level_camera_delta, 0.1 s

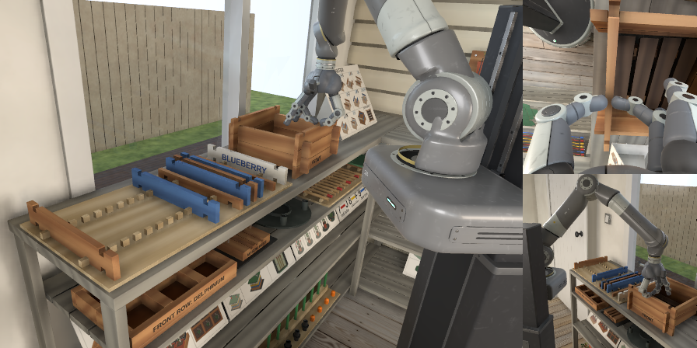R 205 306 1169, 1 100 1, -85 0 53, 5, tips 0 -16 158, 30 99 175, 0 13 160, -30 99 175. Base. Camera 448, 2 39 92, 100 -6 0

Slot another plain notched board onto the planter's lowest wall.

R500500500500500500506t500496500i500500500m500504500r500500500 B500500500
